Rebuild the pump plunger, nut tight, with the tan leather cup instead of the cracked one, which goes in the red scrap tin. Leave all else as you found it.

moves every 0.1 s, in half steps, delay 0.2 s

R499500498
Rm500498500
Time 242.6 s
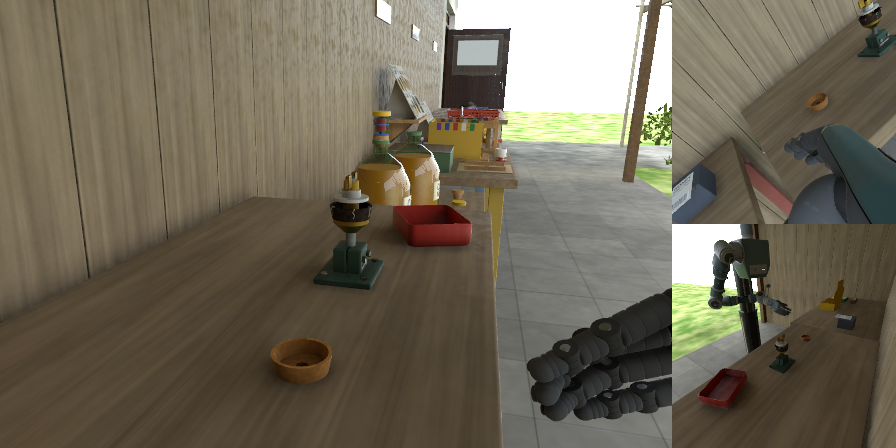C515 R541539307421538453451507587096t515488623i521606624m504606625r487607622l472604602e663521348

Ri498500500m500481499r500489501l500498501
Ri496500500m500456485r500458494l502476507
Ri495500500m502445462r502437467l506446496
Rm502460457r503450448l507440468
Ri498500500m502483470l505462455
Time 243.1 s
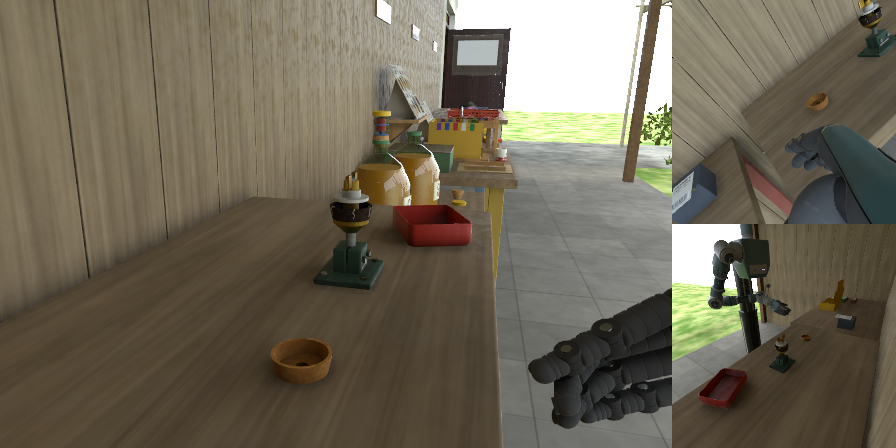C515 R541539307421538453451507587091t515488623i519605624m504583622r487589622l472597606e663521348

Rl501489465
Rm500499494l500500486
R498502501i500499500m500500495r500501495l500501494
R486496515503500497500t500506501i500494501
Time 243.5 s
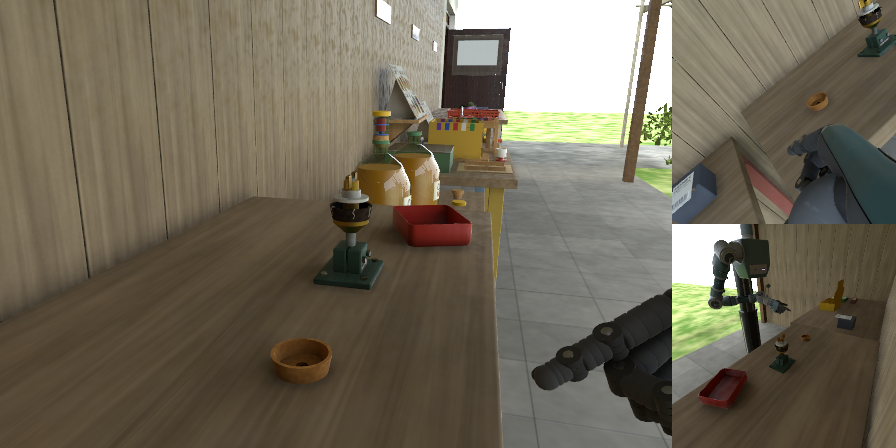C515 R541539307421538453451507587071t515488623i516605624m506544579r490539571l479538566e663521348

R468486537508498491500t500511501i500489501
R448476562512496486500t500512501i500486501e455526529
R437470581517494480500t500513500i500486500e430536549
R434468590518492478500t500513500i500487500e412538561
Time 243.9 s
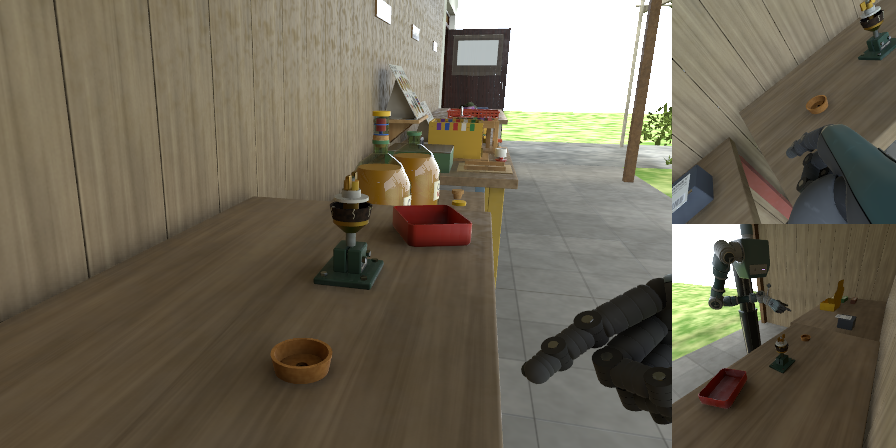C515 R539538310422541453451506587062t515494624i515598625m506544574r490540566l478539560e661522348

R435468592520492477500t500513500i500489500e403534566
R440470594520492477500t500506500i500495500e398526570
R445470597519492475500t500504500i500496500e398516574
R452470599519492475500t500503500e401504577
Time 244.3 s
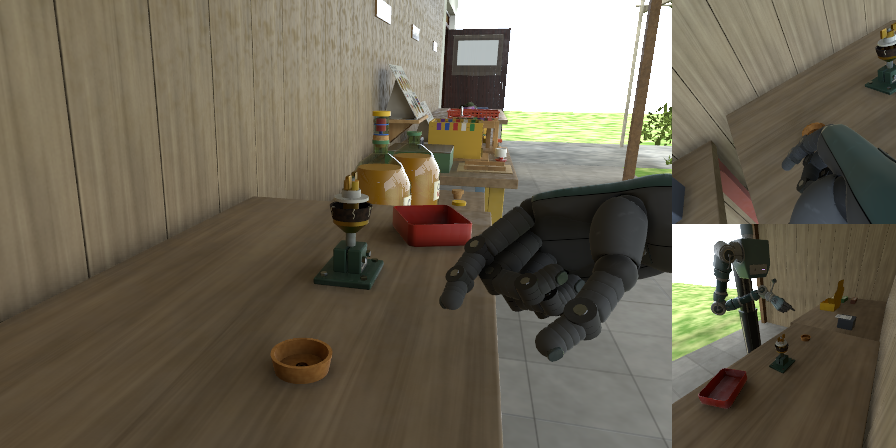C515 R526532328431557456448503585037t515510624i516581625m506544574r490540566l479539560e645530360

R454472600522492476500t500503500e406492580
R459474603522494476500i500496500e414482581
R464476606521494474500t501510499i501488499m500500498r500500498l501501498
R471478608521494474500t500503500i500498500m501500500r500500499l500501500
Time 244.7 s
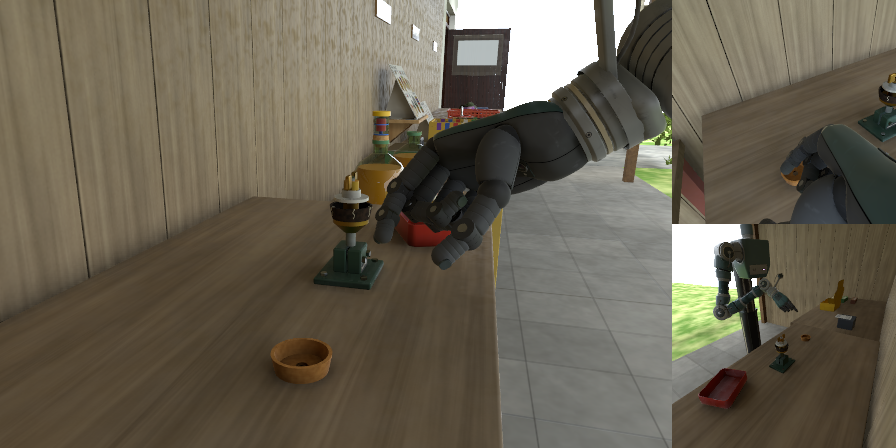C515 R516527348444573461443501582031t515515624i516577625m506544574r490540566l479539560e625531375

R475478608521492474500t499499500i499504500m500500501
R482480608521492474500t499496500m500500501r500500501l500500501
R487482611522492476500e467450575
R493484611522494476500t500499500e479448572
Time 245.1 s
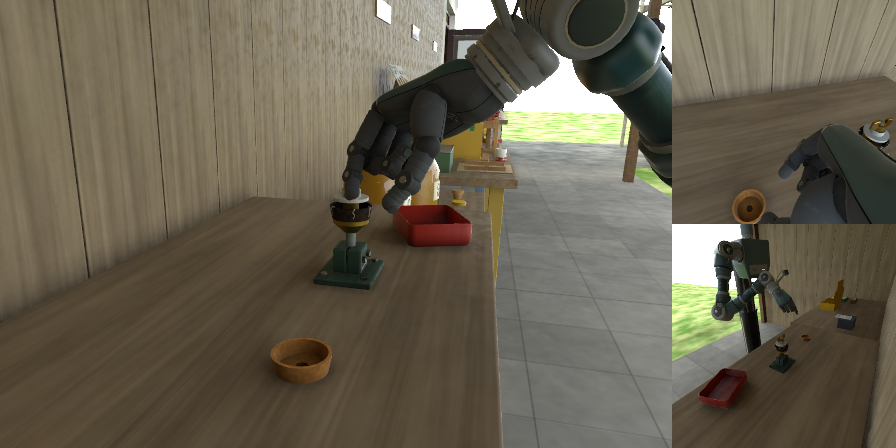C515 R510522371460587470439499580025t515519624i516573625m507543574r490540565l479540559e611525391

R499486611522494476500e486448567
R505488610521494474500
R510490610520492477500
R513490609520492477500
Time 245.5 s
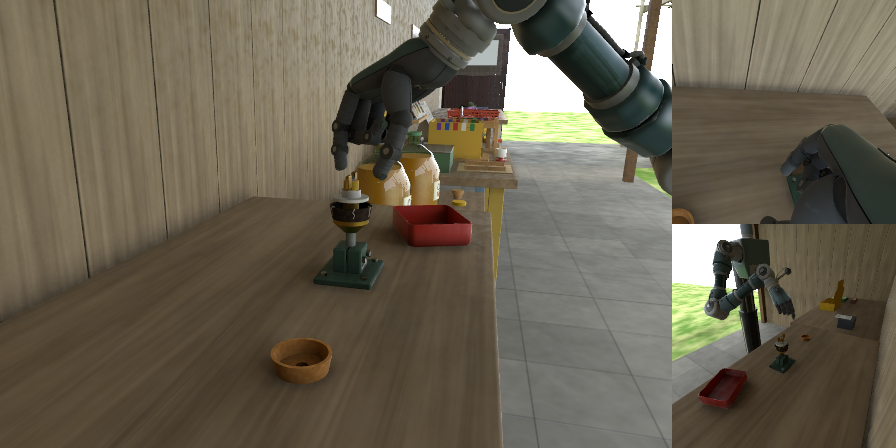C515 R509519395477596482435499576029t515516624i515577625m506543574r490540566l479539560e606515405

R518492605521494479500
R517494589517496482500
R513498563512496486500
R508498533
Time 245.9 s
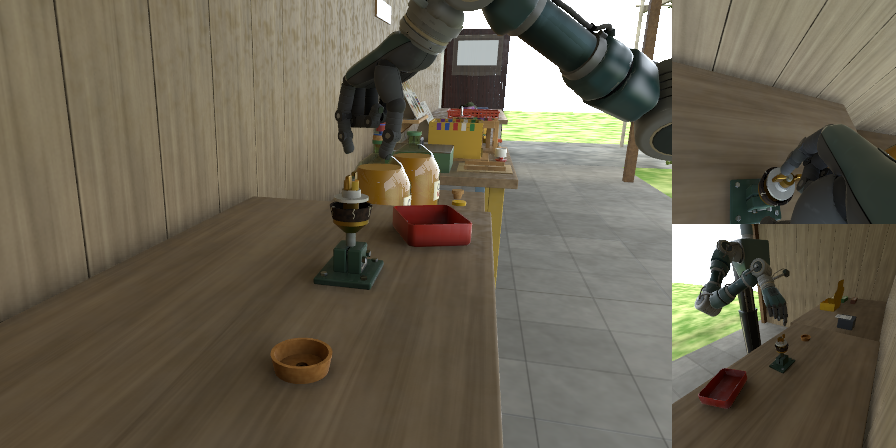C515 R512517418494600494431500572029t515516624i515577625m506543574r490540566l479539560e607505416

hold
R502498499
hold
hold
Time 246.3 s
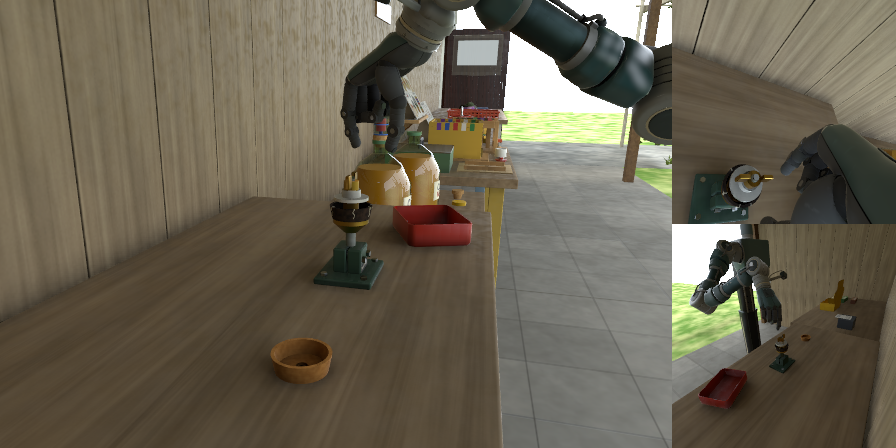C515 R514517427500600499430501571029t515516624i515577625m506543574r490540566l479539560e608502419

hold
hold
R502498493
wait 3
R509514489
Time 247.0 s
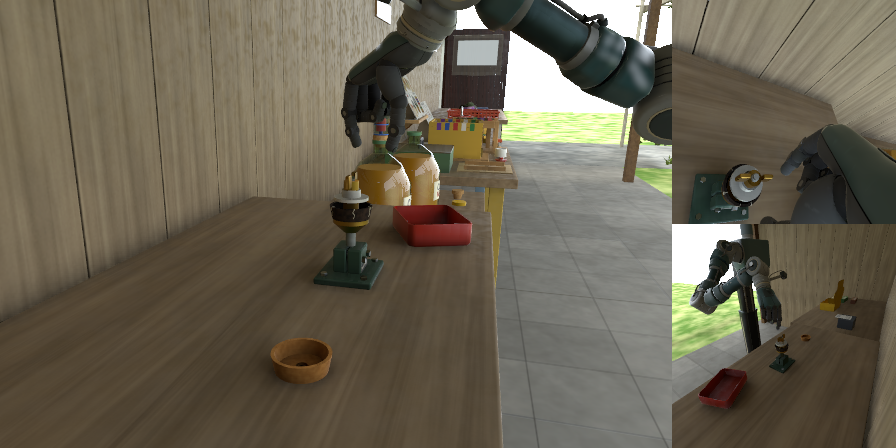C515 R515517427500600500430500571029t515516624i515577625m506543574r490540566l479539560e608502419

R517528480
R522538476
R519540481
R511544488
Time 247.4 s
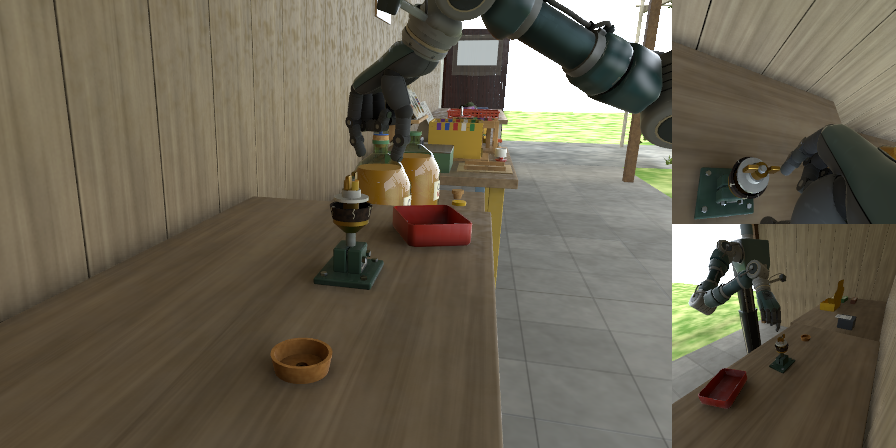C515 R517521425500600500430500571029t515516624i515577625m506543574r490540566l479539560e610503418

R503542495
R493526513
R486510528
R472498530
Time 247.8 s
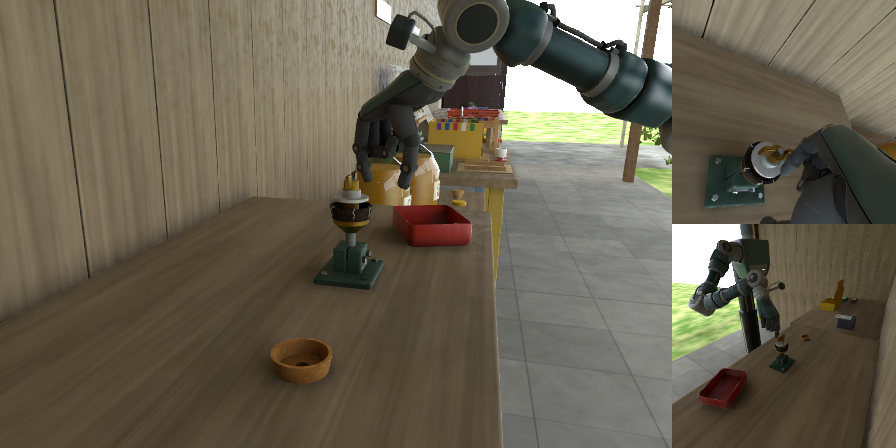C515 R518529423500600500430500571029t515516624i515577625m506543574r490540566l479539560e615506416

R460498519i500503500
R453500496
R456500474i500504500
R474498456i500503501e470504491
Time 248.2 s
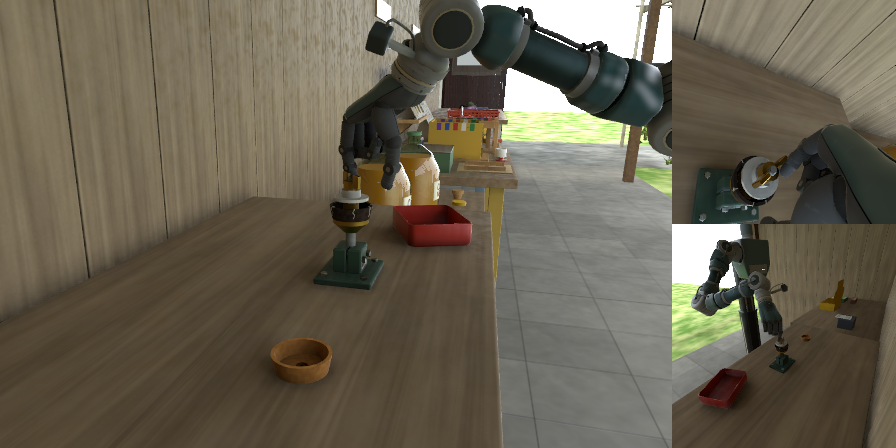C515 R512530429500600500430500571028t515516624i515575625m506543574r490540566l479539560e611506416

R494496447
R517496448
R535498458i501497500
R546500481i501496500
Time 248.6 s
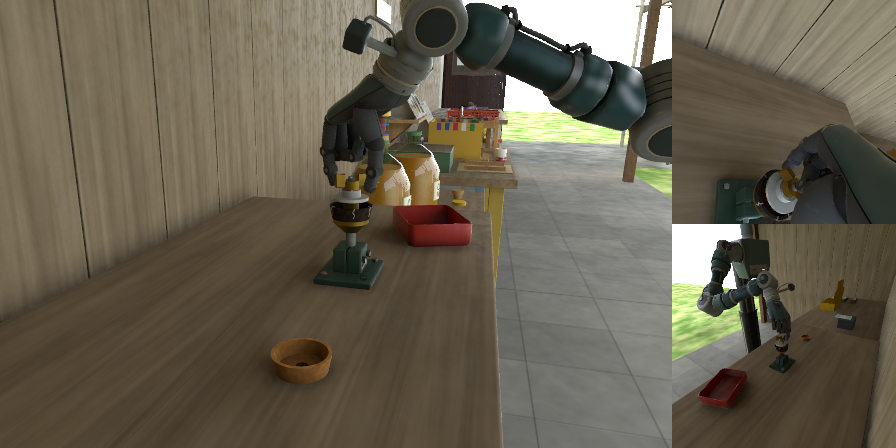C515 R508529421500600500430500571031t515516624i514582626m506543574r490540566l479539560e604507414

R551500501i501494499
R543500524i501494499
R531498538i500494499
R509498548
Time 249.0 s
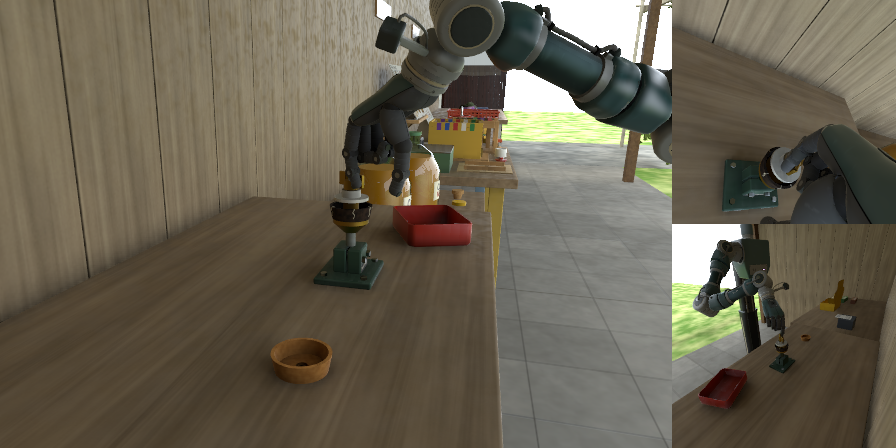C515 R516529418500600500430500571030t515516624i516579625m506543574r490540566l479539560e611508414

R488500548
R467502536i498502500
R454502521i498504501
R451502497i498506501
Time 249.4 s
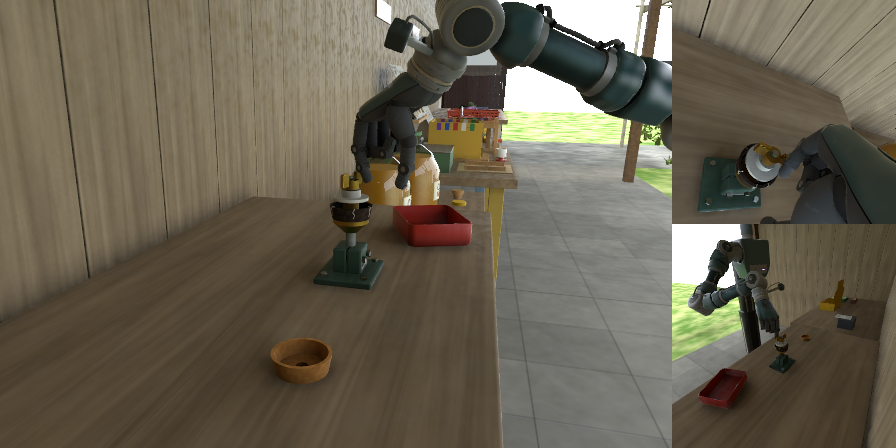C515 R517529427500600500430500571026t515516624i516572625m506543574r490540566l479539560e615505416

R455500476i499506501
R472498457i500505500
R490498447
R513498448
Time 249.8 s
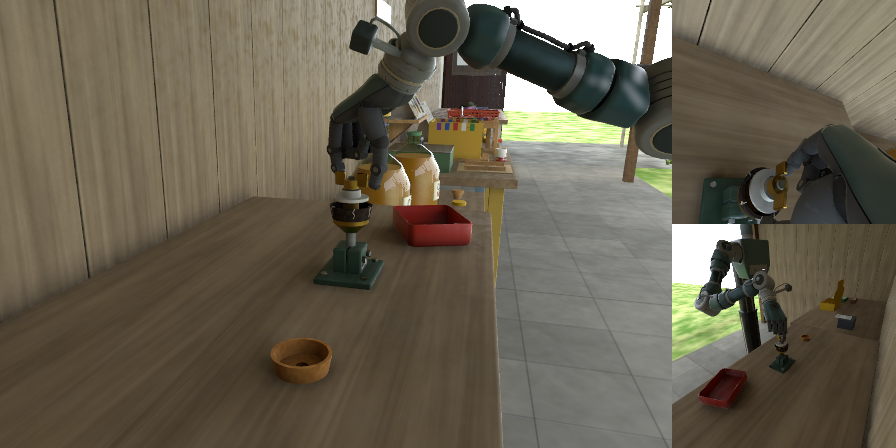C515 R509529426500600499430501572029t515516624i514578626m506543574r490540566l479539560e606506415

R530498457i502497500
R546498479i502495500e540498508
R552498498i501494500
R545498522i500493500
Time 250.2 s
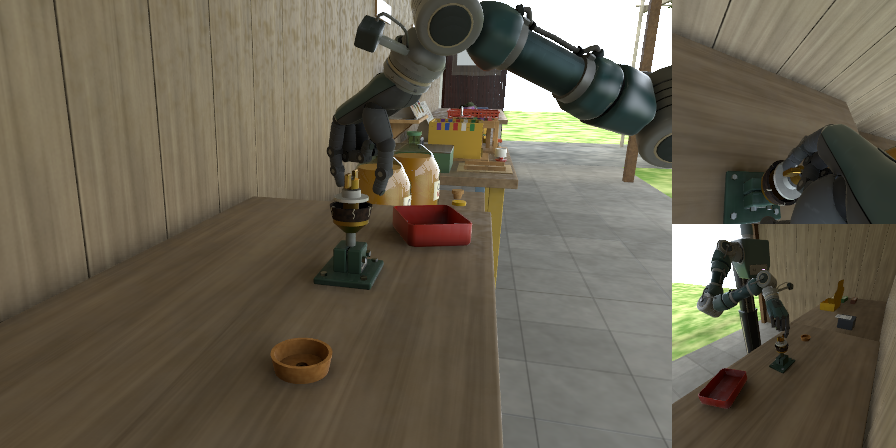C515 R511529417500600500430500571032t515516624i515583625m506543574r490540566l479539560e606508413

R530498537i500494500
R509498548i499496500
R490500547
R468502537i499501500
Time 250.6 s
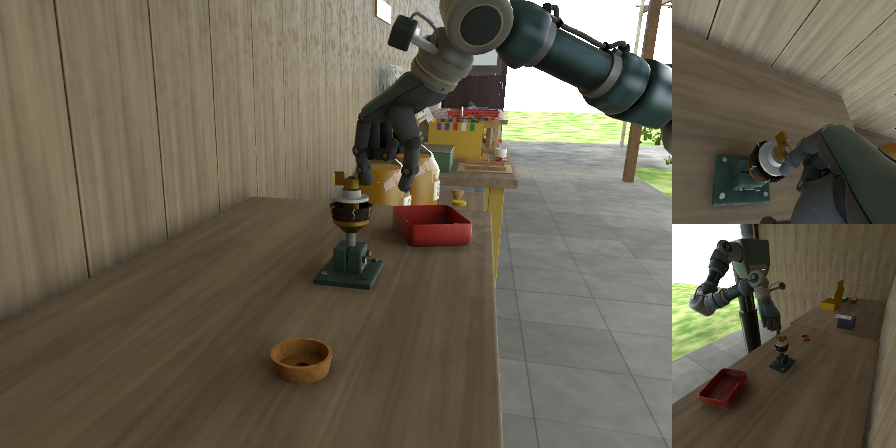C515 R519529422500600500430500571028t515516624i516575626m506543574r490540566l479539560e615506416

R455502523i499504500
R449502497i499505500
R455500476502500499500i499506500
R472498457i500505500
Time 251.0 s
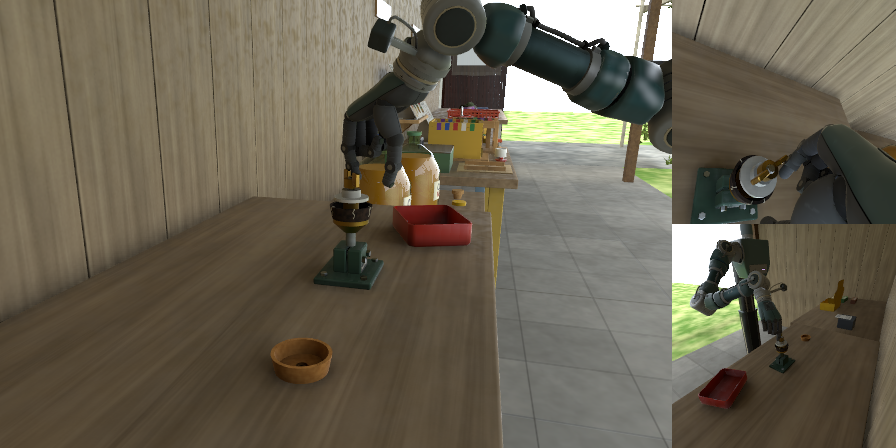C515 R513529429500600500430500571027t515516624i515573625m506543574r490540566l479539560e611505416

R490496447i500504500
R513496448i501501500
R530498457i501498500
R545498477i501496500
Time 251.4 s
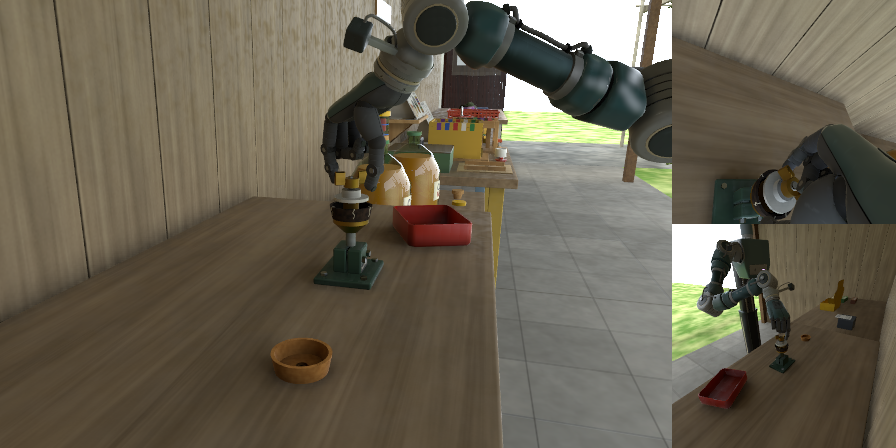C515 R508529421500600500430500571031t515516624i514582625m506543574r490540566l479539560e604507414

R549498497i501494500
R544498520i501493500e548486519
R532500536i500493500
R511500547
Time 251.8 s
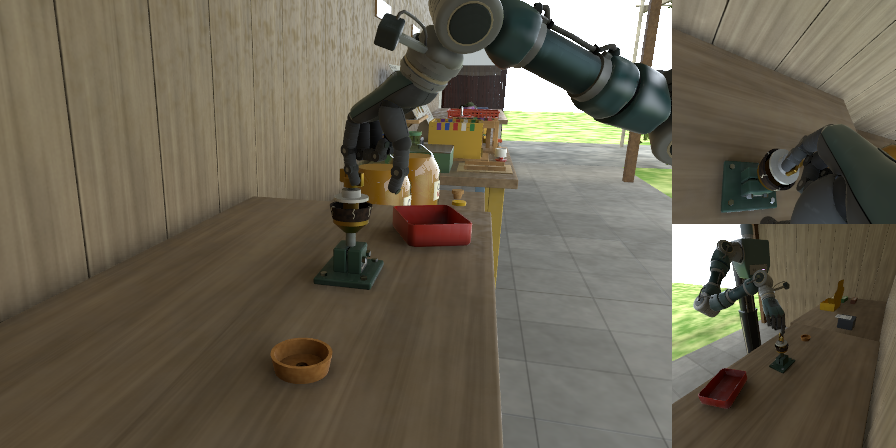C515 R516529418500600500430500571031t515516624i516580625m506543574r490540566l479539560e610508414

R492500549
R470500537
R455500523
R449500497i499505500
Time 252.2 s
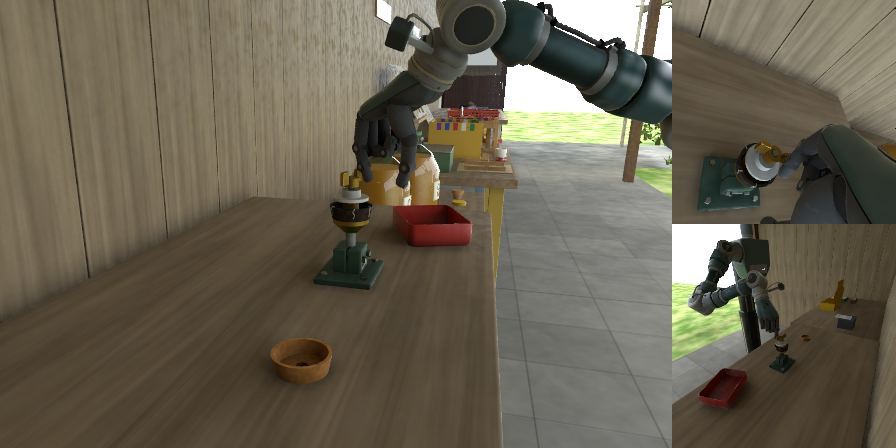C515 R518528427500600500429500571027t515516624i516572625m506543574r490540566l479539560e615505417

R455500476i499506500
R470500457
R488498447i500503500
R513498448
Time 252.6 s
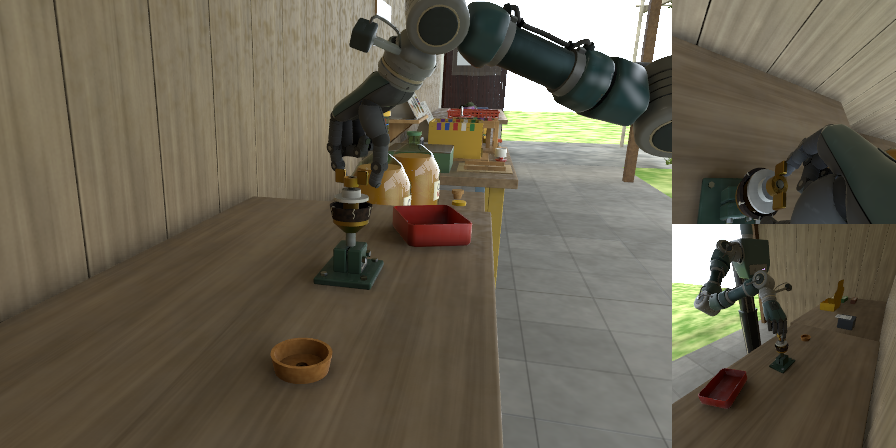C515 R509529426500600500430500571029t515516624i514577625m506543574r490540566l479539560e606505415

R532498456
R547498475i501497500
R551498495i501495500
R544498520i501493500
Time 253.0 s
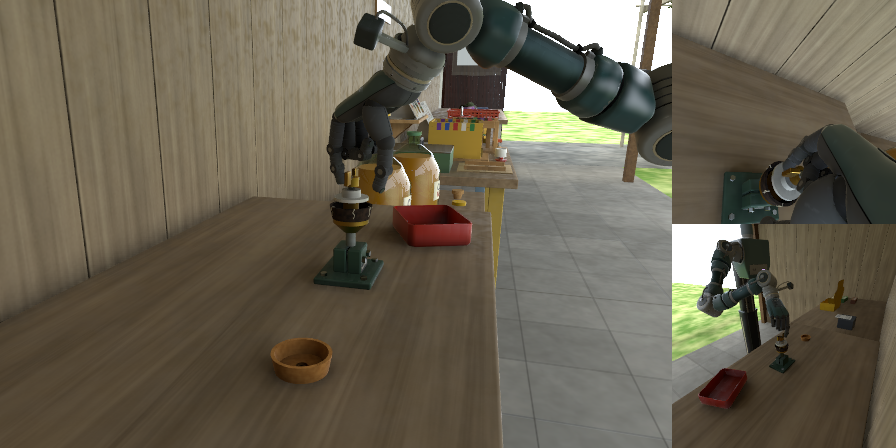C515 R511529418500600500430500571032t515516624i514582625m506543574r490540566l479539560e606508413

R532498536e538482522
R511498547i499496500
R492500549
R470502539
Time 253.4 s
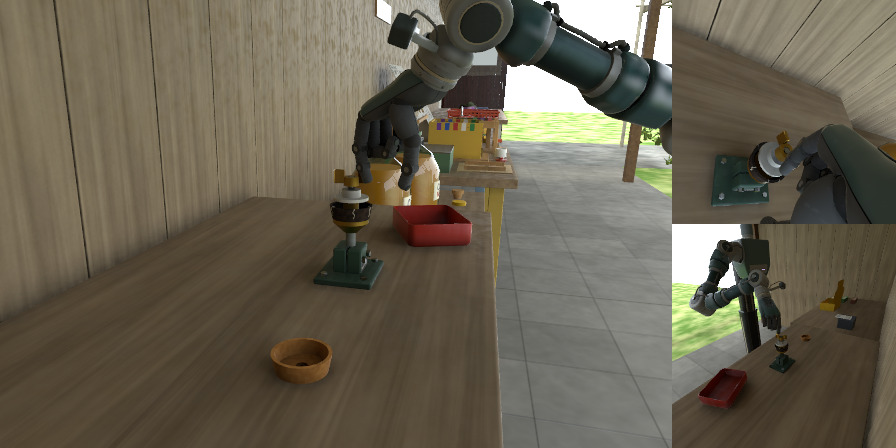C515 R519528422500600500429500571028t515516624i516575625m506543574r490540566l479539560e614506415

R457502524i499503500
R451500499i499505500
R457498478i500503500
R477496459
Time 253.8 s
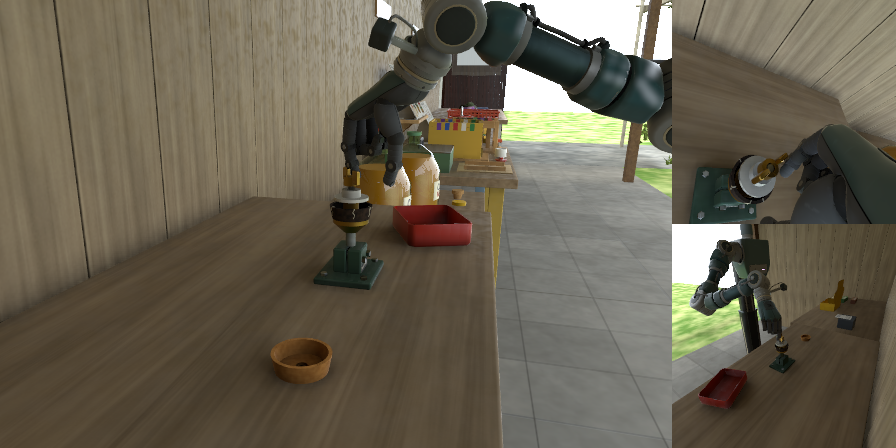C515 R513529429500600500430500571028t515516624i515575625m506543574r490540566l479539560e611505417

R493496456
R503498470
hold
hold
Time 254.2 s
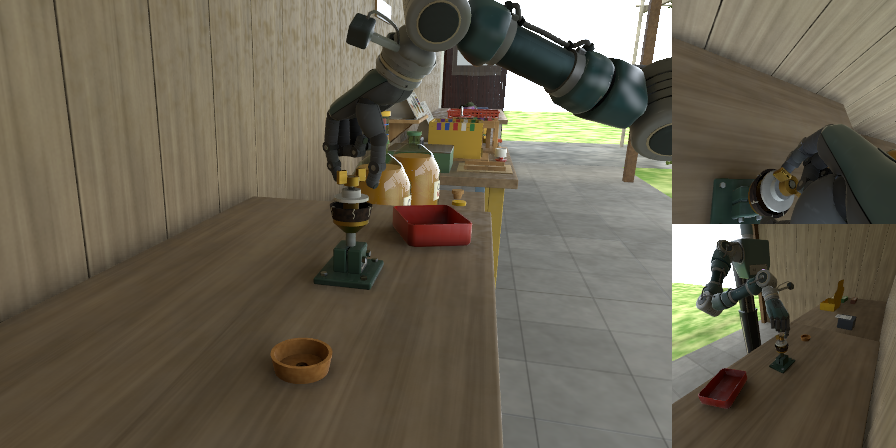C515 R509528422500600500430500571029t515516624i515577625m506543574r490540566l479539560e605506414

hold
R498500513t500502500i500498500
R494502529t501507499i501494499m500500499r500500499l500500499
R494504535t500505500i500496500m500501500r499500500l500499500
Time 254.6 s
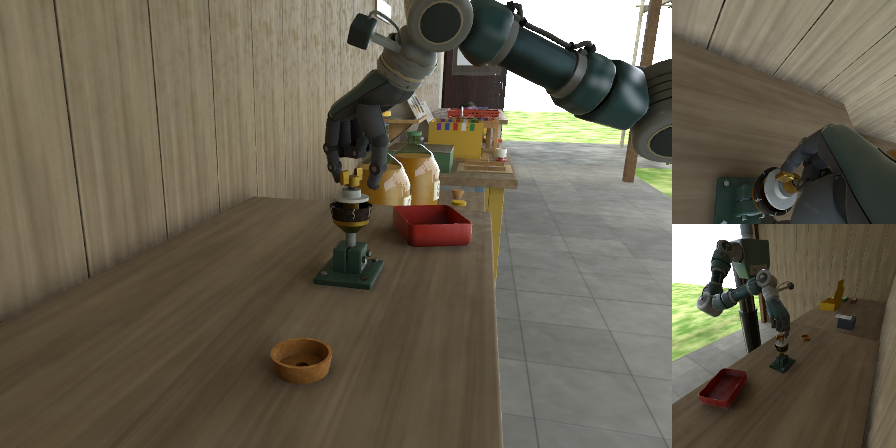C515 R509528422500600500430500571029t515516624i515577625m506543574r490540566l479539560e605507414

R498504528m500501500r499500500
R501502516t500506499i500494499m500500498r500500498l500500498
Rt500499500i500499500m500499500r501500500l501500500
Rt500504500i500495500m500499500r501500500l501500499
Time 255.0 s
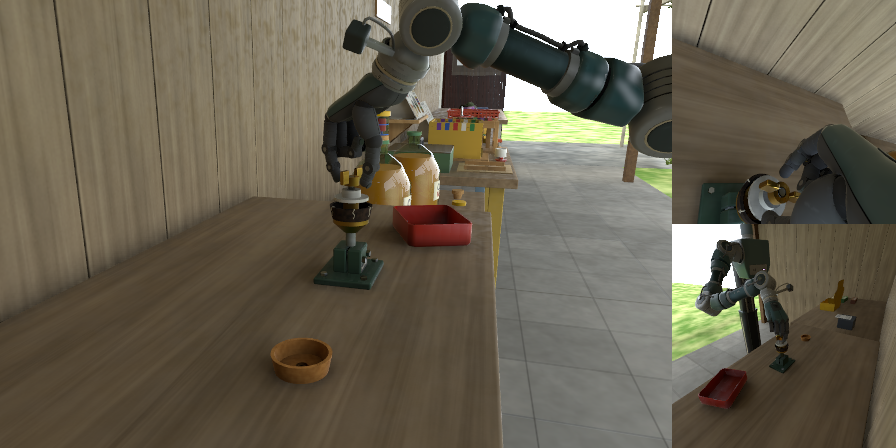C515 R508529428500600500430500571022t515522624i515573625m506544574r490540566l478539560e605506415

Rt500499501i500501501m500500502r500500501l500500501
Rt500506500i500495500
Rt499510500i500490500
Rt500511500i501488500
Rt500501500i500498500
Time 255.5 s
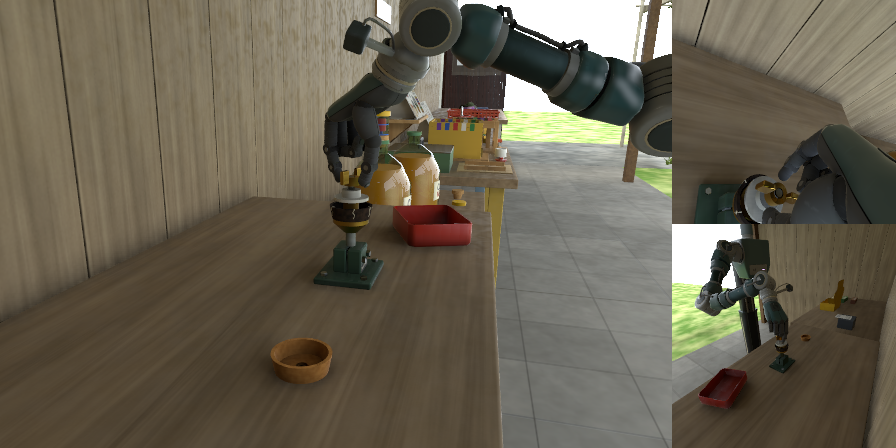C515 R508529429500600500430500571016t515525624i515569625m506543574r490540565l478539559e605505415

Rt501504498i501496498m500500498r500500499l501500499
Rt501509497i501491496m500500497r500500497l501500497
Rt501512496i501489496m500500497
Rt501512497i501489497m500500497r500500497l501500497
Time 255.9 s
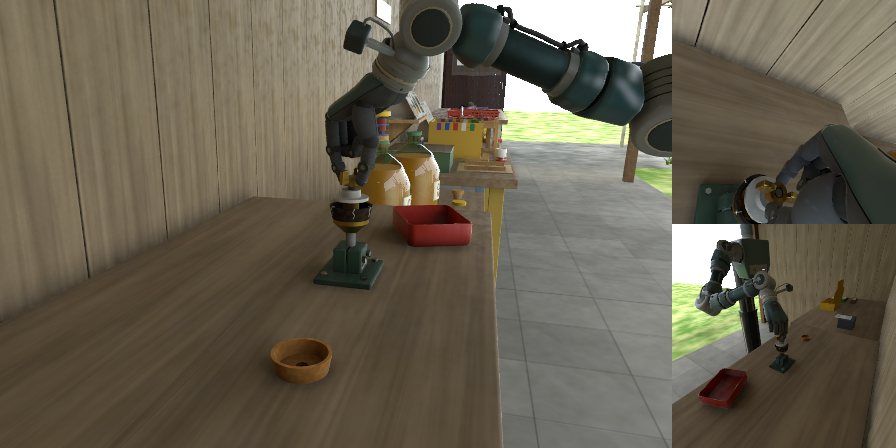C515 R508529429500600500430500571008t515530624i516563626m506544574r490540565l478539559e605505415

Rm500500497r500500497l501501497
Rm500500497
Rm500500497r500500497l500500498
Rm500500497l500500498
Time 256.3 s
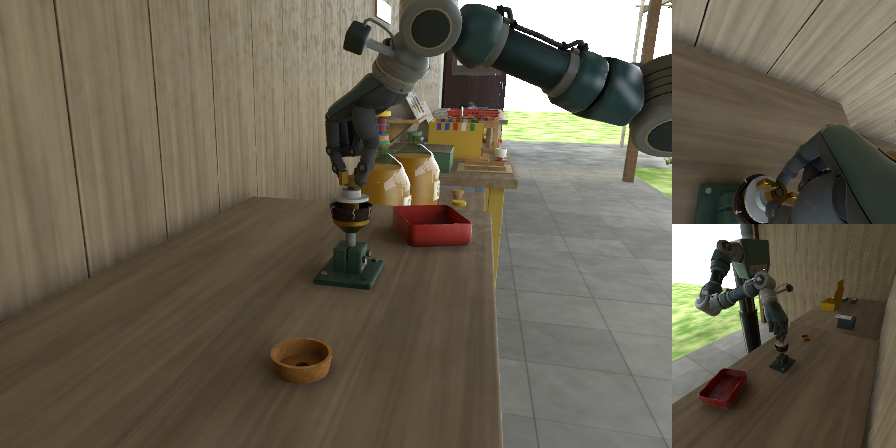C515 R508529429500600500430500571006t515532624i515562625m507544570r490540561l479539555e605505415

Rm500500497r500501497l500500498
R501488497
R501468497m500500497l500501499
R498450494
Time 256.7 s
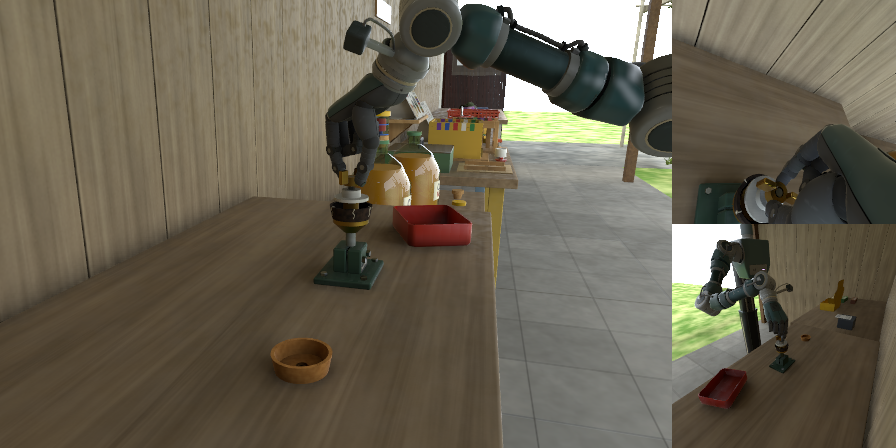C515 R508529429500600500430500571006t515532624i515562625m507544566r490540558l479540553e605505415

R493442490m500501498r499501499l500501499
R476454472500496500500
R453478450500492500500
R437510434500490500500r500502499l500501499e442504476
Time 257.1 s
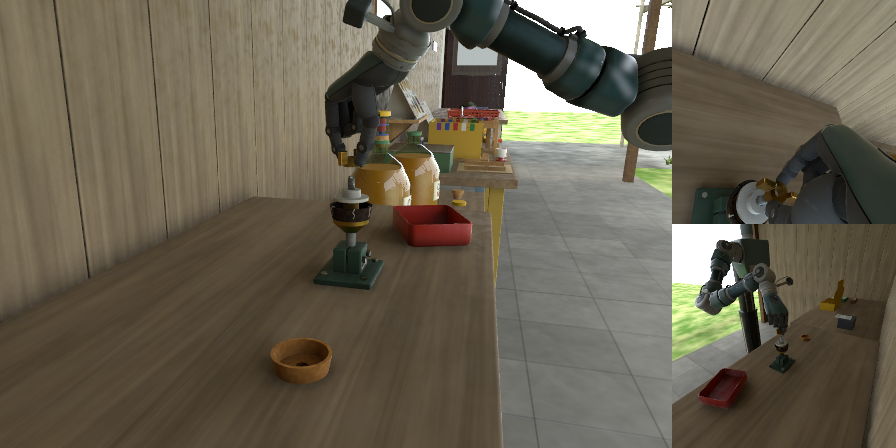C515 R507521428500600500430500571006t515532624i515562625m507544564r490541557l478541552e602503416

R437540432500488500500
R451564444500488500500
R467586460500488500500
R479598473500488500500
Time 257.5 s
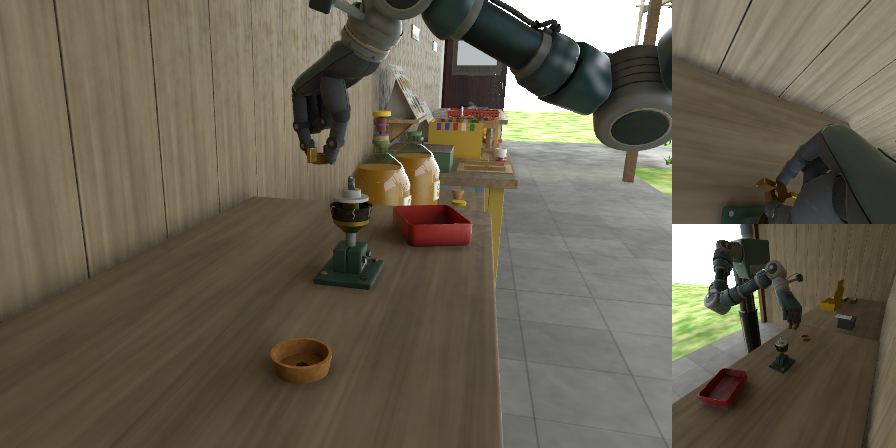C515 R496522417500600500425500567007t515532624i515562625m507545563r490543556l478542551e592504412

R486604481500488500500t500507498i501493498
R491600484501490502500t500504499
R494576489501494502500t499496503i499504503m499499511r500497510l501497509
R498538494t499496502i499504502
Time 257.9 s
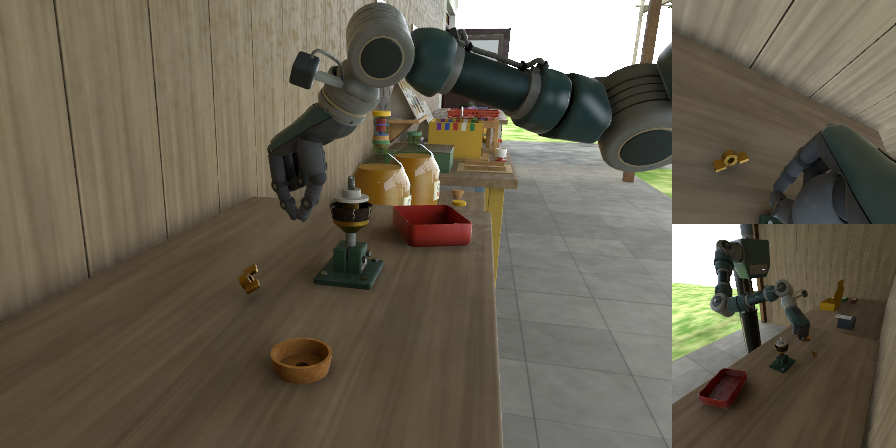C515 R491541411501600500420501560000t516541622i517553623m507545563r490543556l478542550e591509406

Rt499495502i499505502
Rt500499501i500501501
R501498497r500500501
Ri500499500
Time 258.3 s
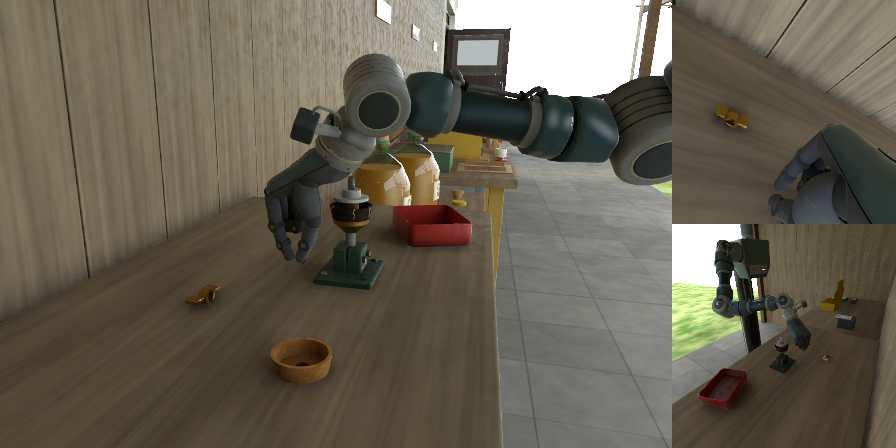C515 R490551411500600500418500558000t515537624i516557625m506544573r490540565l479539559e592512404

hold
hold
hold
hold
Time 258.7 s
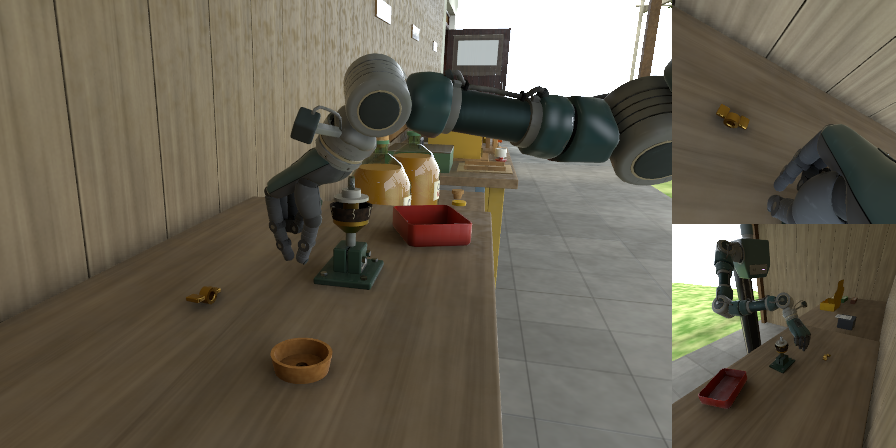C515 R490551411500600500418500558000t515537625i516557626m506544574r490540566l479539559e593512404

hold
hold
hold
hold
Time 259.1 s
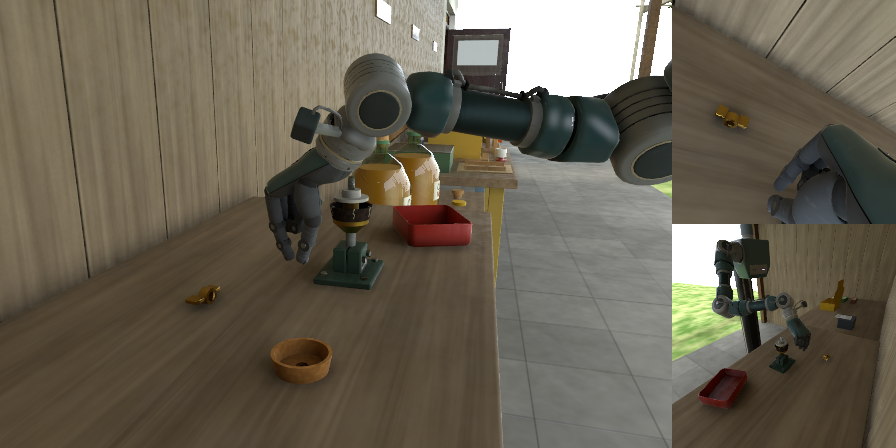C515 R490551411500600500418500558000t515537625i516557626m506544574r490540566l479539559e593512404

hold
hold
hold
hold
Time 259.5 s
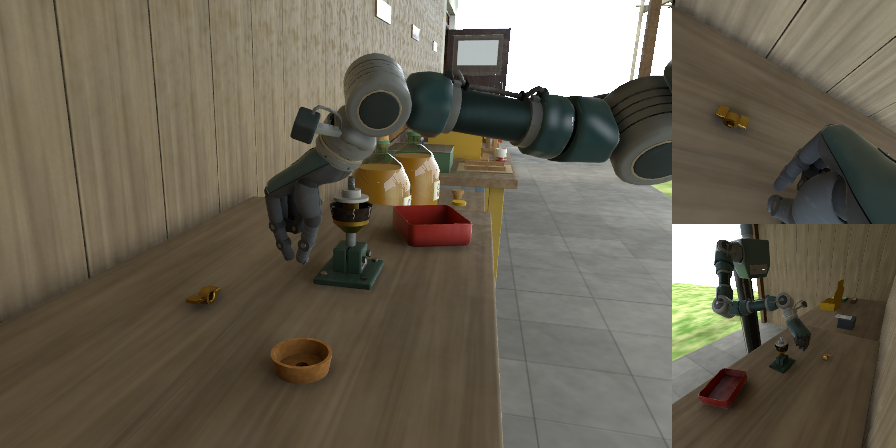C515 R490551411500600500418500558000t515537625i516557626m506544574r490540566l479539559e593512404

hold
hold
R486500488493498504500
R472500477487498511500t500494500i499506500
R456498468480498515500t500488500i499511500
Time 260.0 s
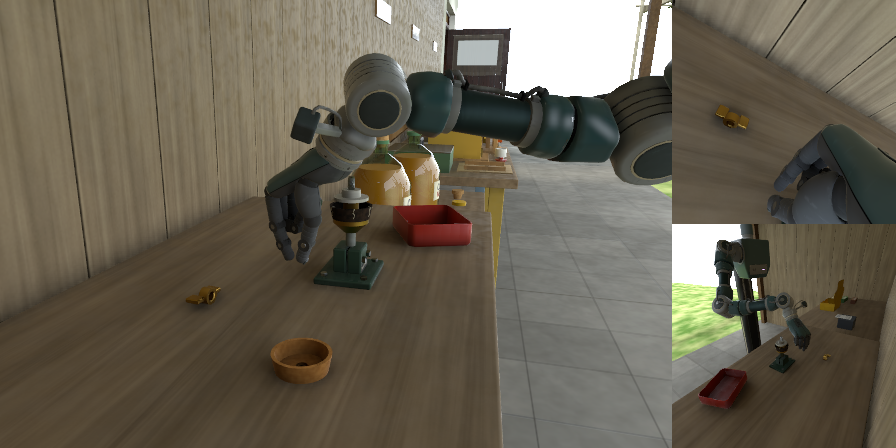C515 R490551411500600500418500558000t515537625i516557626m506544574r490540566l479539559e593512404

R449498464474496519500t500484500i499516500
R446498462472496519500t500482500i499518500
R451500465474498519500t500485500i500515500
R462500472481498514500
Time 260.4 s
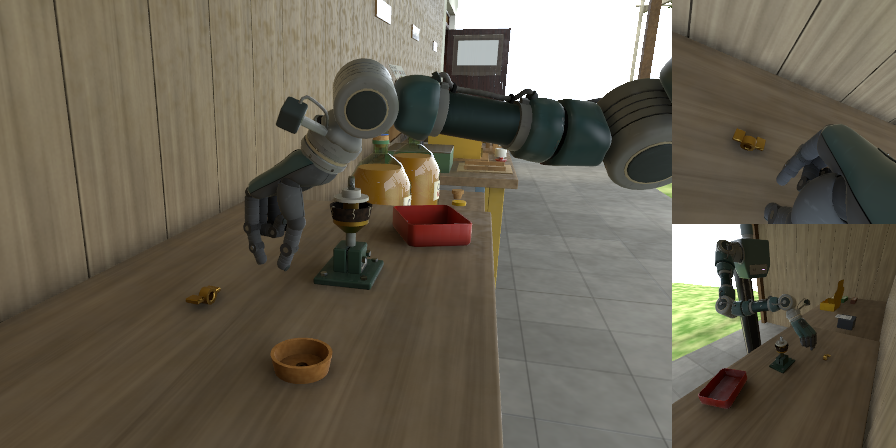C515 R481551405491599487417500556014t515526625i515567626m506544574r490540566l479539559e589513401

R475500481488498510500
R489498491
R498498494497500503500
R501498497
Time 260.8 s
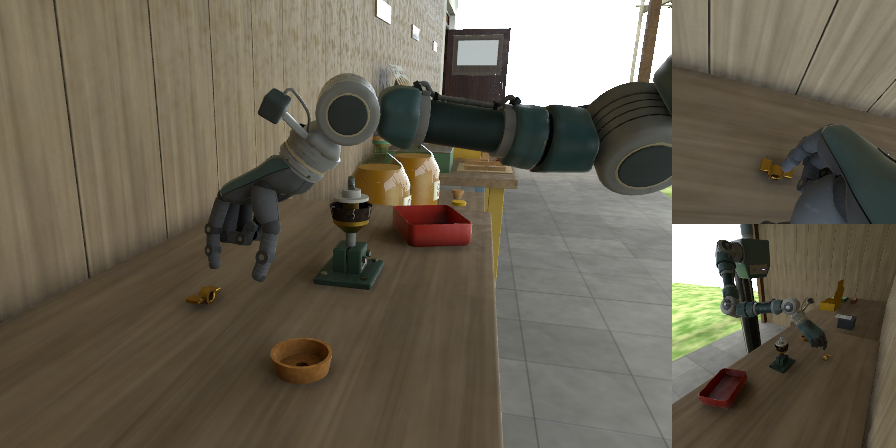C515 R473551399482595473416500555036t515512625i515581626m506544574r490540566l479539559e585514397

hold
hold
hold
R501510497
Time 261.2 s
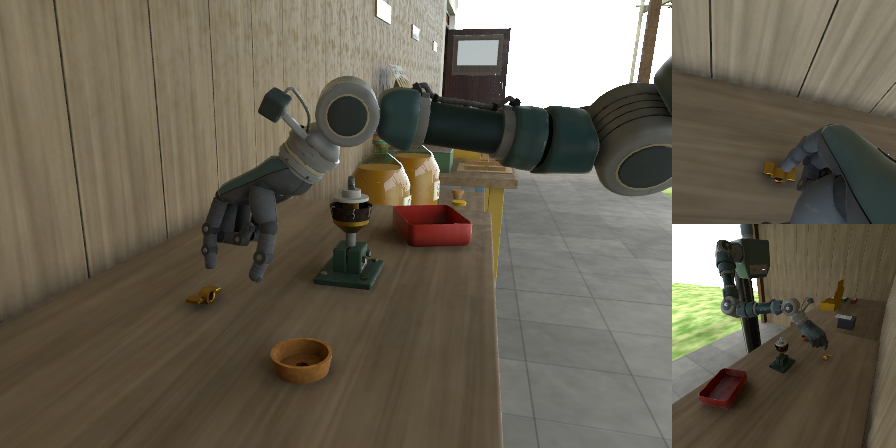C515 R472551399481594471416500555036t515511625i515582626m506544574r490540566l479539559e585514397

R501522497
R501528496
R499520498
R501510497
R501504497
